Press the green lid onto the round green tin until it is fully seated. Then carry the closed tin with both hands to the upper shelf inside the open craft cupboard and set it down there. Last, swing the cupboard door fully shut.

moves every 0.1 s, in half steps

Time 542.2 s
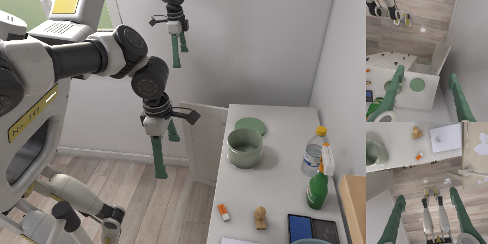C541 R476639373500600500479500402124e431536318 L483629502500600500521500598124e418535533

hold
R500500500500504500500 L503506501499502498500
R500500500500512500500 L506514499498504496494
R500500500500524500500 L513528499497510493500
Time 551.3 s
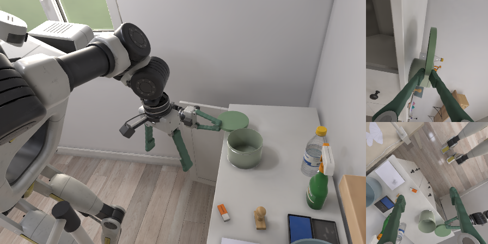C541 R476639373500600500420500560124e436543314 L520693467587502451503400501013e402650543

L504422485497502503500
L508438468498502505500
L513454451496502506500
L518472431496502506500
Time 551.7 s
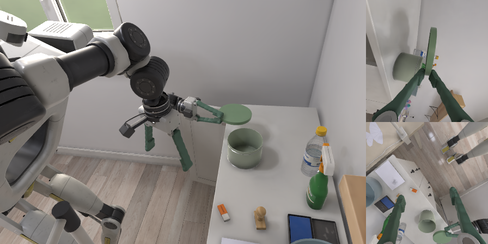C541 R476639373500600500420500560124e436543314 L522680462587504450506400503013e405644546

L522484419497502508500
L522490410497502508500
L522492410497502508500
L520494415497502508500
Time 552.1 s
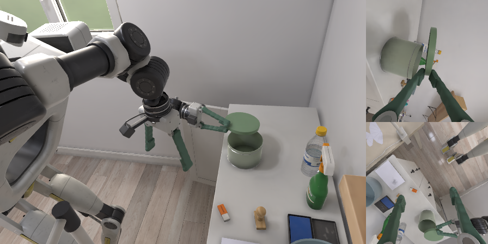C541 R476639373500600500420500560124e436543314 L527676441586508449513401506013e411654537

L518494427497502508500
L512496447499502507500
L507498466
L504498485498500501500
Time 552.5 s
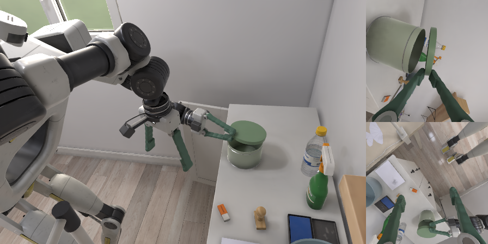C541 R476639373500600500420500560124e436543314 L530675429585511448517402507013e416661529

hold
L498500501500500500500
hold
L500502500
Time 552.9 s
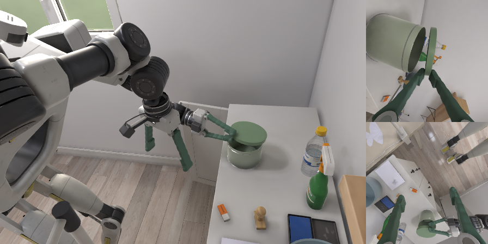C541 R476639373500600500420500560124e436543314 L530675429585511448517402508013e416661529

L501506502
L499510503
L496516502
L494520501
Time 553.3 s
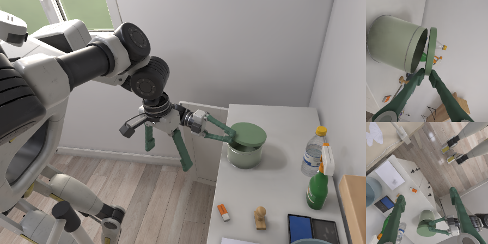C541 R476639373500600500420500560124e436543314 L530677429585511448517402508013e416662528

L490516498
L488510497
L489506496
L494504496500500500510
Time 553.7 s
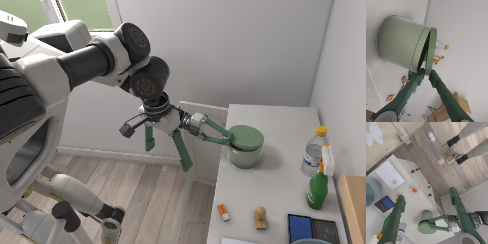C541 R476639373500600500420500560124e436543314 L528680428585511448517402508013e414663528

L497504497500500500507
Le503496503
hold
L500502500
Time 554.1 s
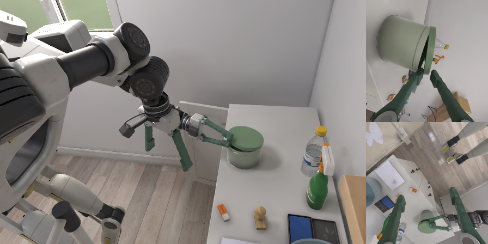C541 R476639373500600500420500560124e436543314 L527680428585511448517402508019e414663528

L493500499
L485496496
L474494491
L469492489
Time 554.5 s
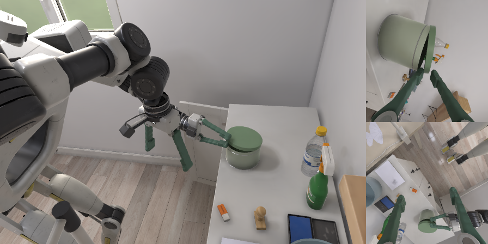C541 R476639373500600500420500560124e436543314 L524680427585511448517402508020e413663528

L474494490
L481496491
L489498496
hold
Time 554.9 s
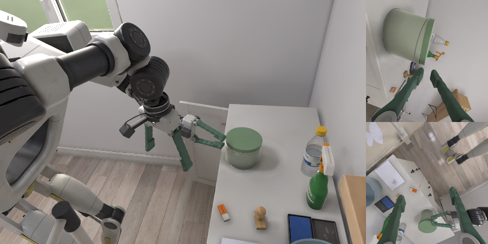C541 R476639373500600500420500560124e436543314 L519679425585511448517402508020e411664528

hold
hold
L506492499507500506492
L512486502514502513480
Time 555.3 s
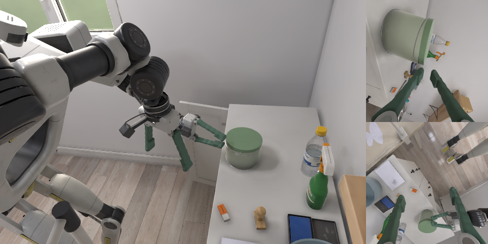C541 R476639373500600500420500560124e436543314 L520678425585515449520402504016e412663529

L524484505523504518500
L535486511527504521500
L555496517527504521500
L572510521527504521500
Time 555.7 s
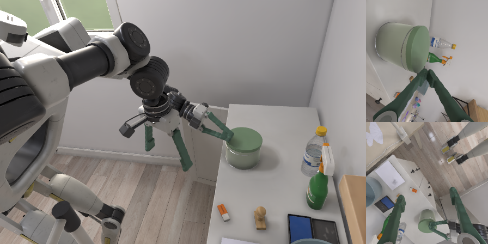C541 R476639373500600500420500560124e436543314 L530676428580536452534407486000e424652532

L573518523523504518500
L559518520518504516500
L530520509511502510500
L506516499
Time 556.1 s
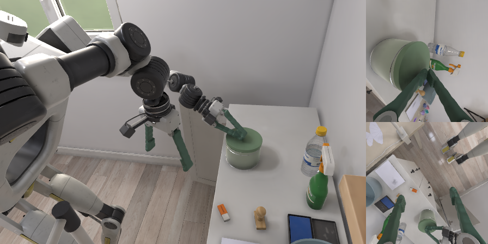C541 R476639373500600500420500560124e436543314 L540679431575548455542412475000e436647529

L492512492
L490504491
L489504490
L489504490
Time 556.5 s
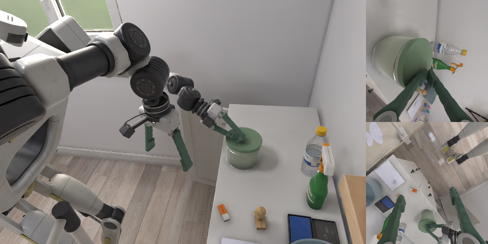C541 R476639373500600500420500560124e436543314 L538681429575549455542413475000e436649528

L490502491
L491502493
hold
L499500498
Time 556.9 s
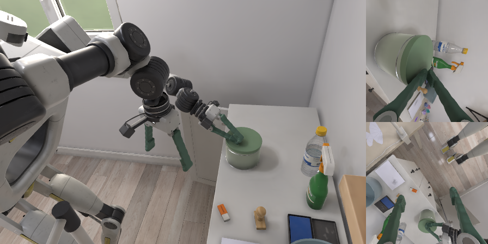C541 R476639373500600500420500560124e436543314 L537682428575549455542413475000e435649528

hold
hold
L501494502
L502488506
L510490518501502502500
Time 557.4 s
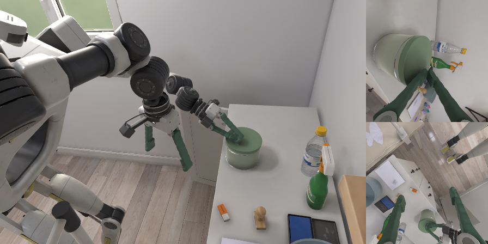C541 R476639373500600500420500560124e436543314 L537680428575549455542413475000e435649528

L516498528
L511508521
L500514509
L493510503
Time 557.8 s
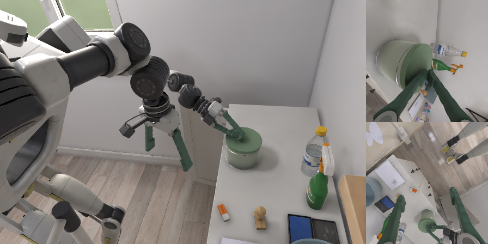C541 R476639373500600500420500560124e436543314 L539681432574550454543413474000e435647530

L487504501
L484502498
L484504498
L487504499
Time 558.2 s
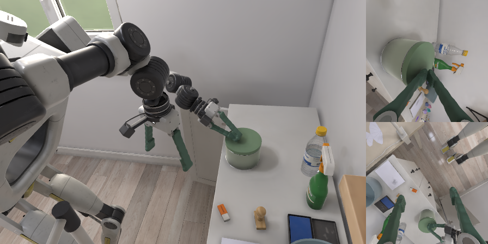C541 R476639373500600500420500560124e436543314 L535682432574550455542413474000e433647531

L491502500
hold
L497500499
hold
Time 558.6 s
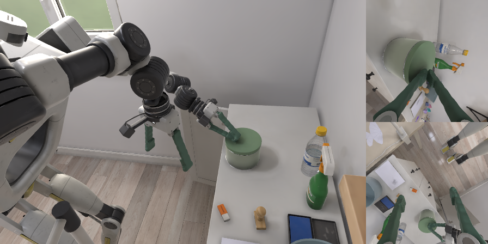C541 R476639373500600500420500560124e436543314 L534682432574550455542413474000e432647532

hold
R500500500500514500500 L502496499
R500500500500532500500 L504492500
R502500499500550500500e500500500 L513490499498502496500
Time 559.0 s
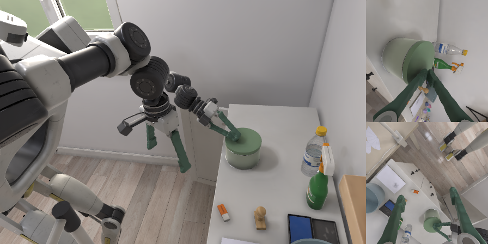C541 R476639373500600500427500568124e437544314 L535682432574550455542413474000e433647532

R502500499500562500500e496494502 L523492499497504493500
R500500500500566500500 L537496499493508490500
R498500501500568500500e500500500 L543500499491508489500
R500500500500570500500e496494502 L541508500493506488500
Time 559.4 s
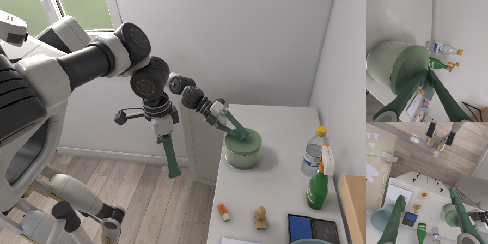C541 R476639373500600500468500595124e437544314 L542681432575543449535409476000e433648530

R500500500500568500500 L530516500496506491500
R500500500500568500500e500500500 L515524500498504494500
R500500500500568500500e494492502 L506530499
R500500500500568500500 L500534500
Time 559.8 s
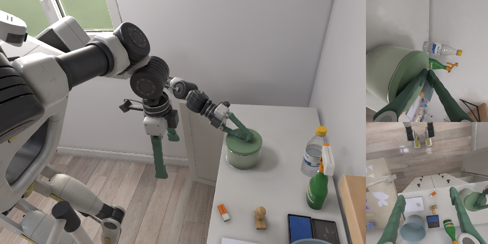C541 R476639373500600500519500598124e436543314 L546683432575537446529407478000e433651528

R500502500500566500500 L498542501
R504502500500556500500e499500498 L498544501
R506502499501540502500e493488503 L498542501502500506500e499504498
R507502501501520502500 Le501502497
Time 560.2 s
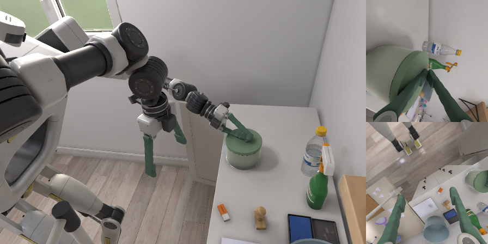C541 R476639373500600500558500581124e436543314 L546684432576535445528406479000e433652528

R507502501
R506502499500500500500
hold
R505502502500500500500
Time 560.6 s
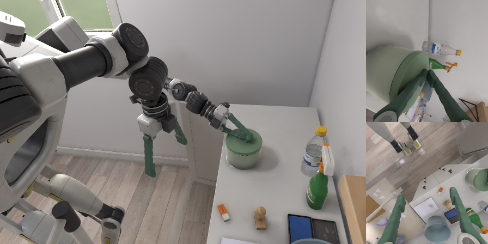C541 R476639373500600500559500581124e436543314 L546684432576535445528406479000e433651528

R509510511501508497500 L498536501
R514520522503516497500 L494528501
R519530533506524493500 L481520497505496507500
R521536543508530492500 L463512496502494506500
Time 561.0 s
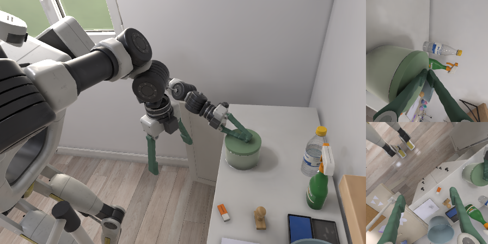C541 R478642377504600502568496574124e438546315 L546684432576536446529407479000e433651528

R518538547509534492500 L444510492502492504500
R517536545510536489500 L436510488502490504500
R518536542510536489500e515528509 L440510482502490504500
R517536540511534491500 L451510478501492502500
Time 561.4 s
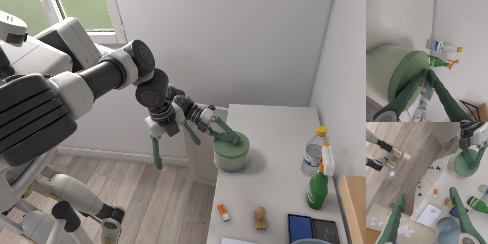C541 R482651388513599508585485550124e443554318 L533683429580537452532407481000e427653530

R514530533510526493500 L463510481
R510520522507518497500 L475512487
R505510511504510498500
R502504504 L493510494
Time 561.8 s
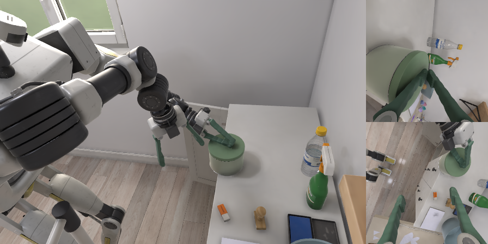C541 R484655392516598510590481538124e445558319 L529684426580537453532407482000e425656529

hold
hold
hold
hold
R503506507503508497500 L497504499
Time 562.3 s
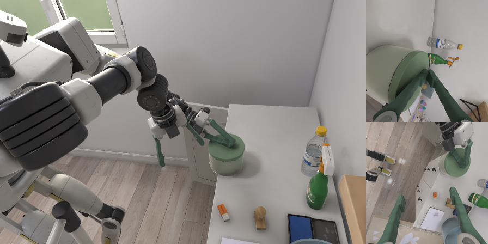C541 R484655392516598510590481539124e445558319 L529683426580537453532407481000e425656529

R505514517507516495500 L494496501501498502510
R507524527511524495500 L486482508500498500509
R511532535513530494500 L474470520498500494525
R512532538515532494500 L452470536493498490500
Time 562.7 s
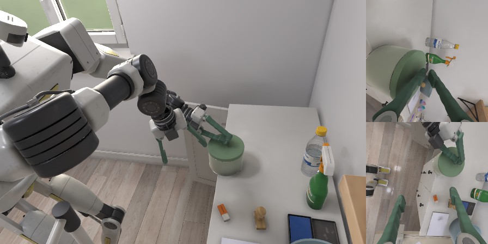C541 R485660398522597514595475521124e447564321 L526680428581536454531407482008e423654532

R512532538517534493500 L436476547492498486535
R511530535517534495500 L429478552491498484500
R512530532517532495500 L431484552490498482540e435468546
R513530531517532495500e512552503 L444504542490498482528
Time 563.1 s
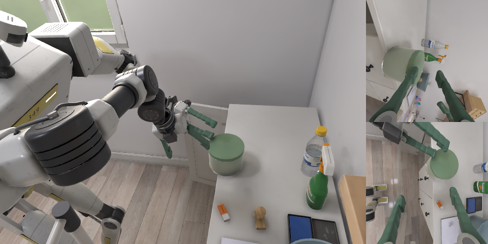C541 R488666405530593519595471494124e449572323 L511675439585524453521403488051e409647543

R511530530518532497500e513558505 L463528531490498482539
R511528530520532496500 L482554519490498482500
R511528530520532496500e508556503 L494572511491498484540
R507528527521530498500 L498578505491498484500
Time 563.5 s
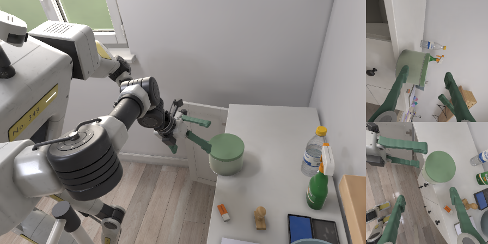C541 R491673413539589524589472463124e451584324 L506687444587509452508400496109e400653541

R507526525521528498500e504558500 L499576503494500485523
R506520519517524499500e503548501 L499560503495500489500
R506514513513518499500 L499538503495500493500
R503506507 L499518503
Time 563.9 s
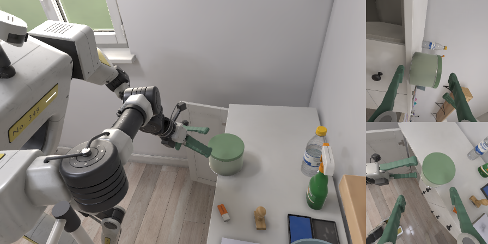C541 R492677417544586528581476447124e452594324 L506699444588500452500400500124e396663533

R499504503502502499500
hold
hold
R495508504504506500500 L505500496500498500500
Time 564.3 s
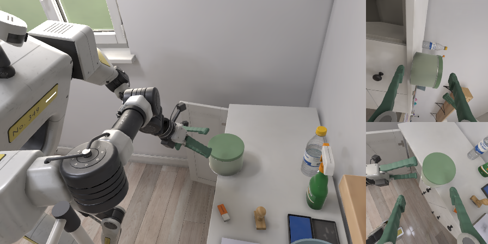C541 R492677417544585528581476446124e452594324 L506699444588500452500400500124e396663533

R491518508511514500500 L510500493
R484526513517520499500 L518500490500496500500
R483532516522526499500 L523500488500494500500
R481534517524528500500 L524500485500494500500
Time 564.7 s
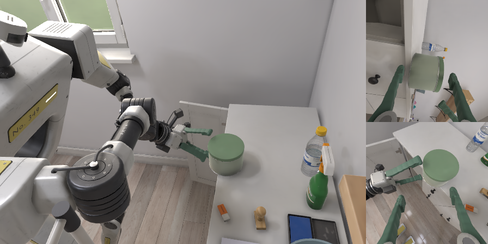C541 R488683420549581531570485430124e452602324 L510699442589500455500400500124e397666530

R481534517524528500500 L522500486500494500500
R485532515524528500500e494548496 L523500488500492500500
R484528513524526500500e492544497 L523500488500494500500
R490522511522522499500 L516500491500496500500
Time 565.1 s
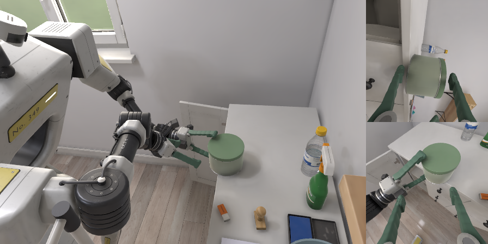C541 R485690423555576535554499416124e450613323 L515699439591500459500400500124e399670524

R492516508515516500500 L510500493500496500463
R495508504 L506502498
R499502503503502501500 L504500498
L502500499
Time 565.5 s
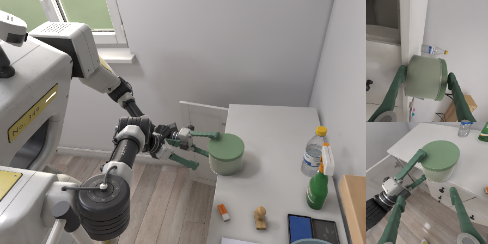C541 R484691424557574536550504413124e450617323 L516699439592500460500400500111e399671523

hold
hold
hold
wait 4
R496504502506504499500
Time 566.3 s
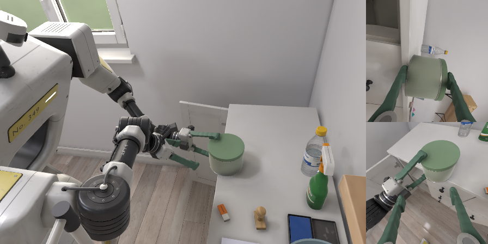C541 R484691424557574536550504413124e450617323 L516699439592499460500400500108e399671522

R495510504511510500500 L500500500500502500500
R493518509518518501500 L499500503500506500500
R494520511525522502500 L499500503501510502500
R494522511528522503500e489536485 L500500504501512502500
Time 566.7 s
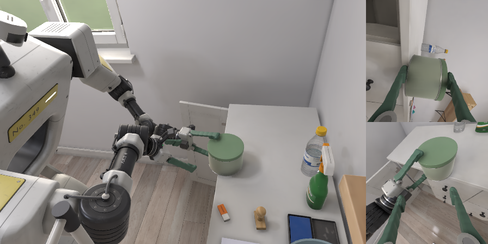C541 R483695426561570538539515409124e448624321 L516699439590500457500400500108e400670525

R495520509527522501500e490528487 L500502504500512500500
R495516509529522501500e489526490 L498502505500512500500
R495516509529522503500e493520488 L498502505503512501500
R499514507530520504500e494514492 L500502504501512502500
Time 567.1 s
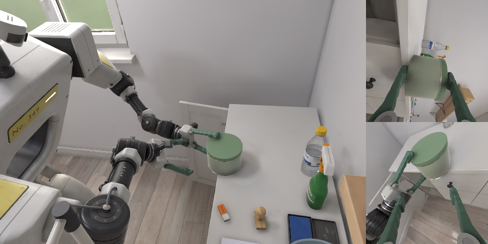C541 R482699428566563541523535409124e445630319 L516699440586499449499400501108e402666529

R501512508530520504500e496508495 L500502504503512501500
R503512507529520503500e498502501 L500502504503512501500
R503510507529518503500 L498502505501512502500
R504508505530518504500e497510497 L498502505503512501500
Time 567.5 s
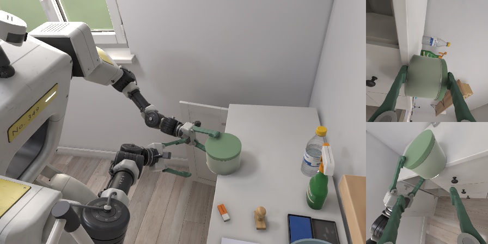C541 R482701429570557543510553415124e445632319 L516699441582499442499400501108e404662532

R508506503532518504500e493522499 L498502505503512501500
R510506502532518504500 L499502503503512501500
R510504502532516504500e488522503 L500502504503514501500
R511502504532514504500e483530501 L498502505503514501500
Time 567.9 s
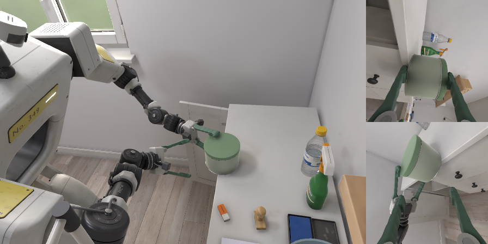C541 R484702430574549546497571430124e442637318 L515699441576499435499400501108e407659535

R512502502532514504500e480540498 L498502505503512501500
R513500501533514505500e477546497 L498502505503512501500
R515498500533514505500e478538499 L499504507503512501500
R518496501533514505500 L500504504503512501500
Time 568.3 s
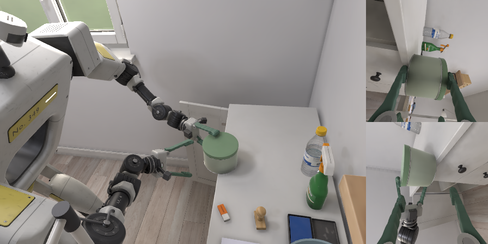C541 R487703430578541548487585450124e438646317 L515699443569499428500400501108e409656536

R517496499533514505500e474538500 L500504504503512501500
R519496498533512505500e467548495 L498504505503512501500
R520496496532510504500 L498504505503510501500
R518494497528508503500 L500504504503506501500
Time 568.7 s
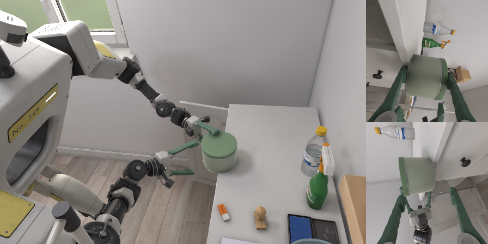C541 R491702430581532550479594474124e432655317 L515699444563499422499400501108e412654537

R514494498519506503500 L501504502503504501500
R506498499509504500500
hold
hold
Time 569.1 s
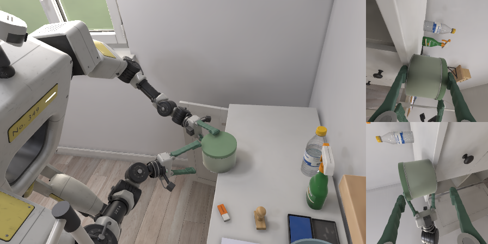C541 R493701429582527550477596486124e430657317 L515699444561499421499400501108e412653537

hold
hold
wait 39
R514498507
R527496512
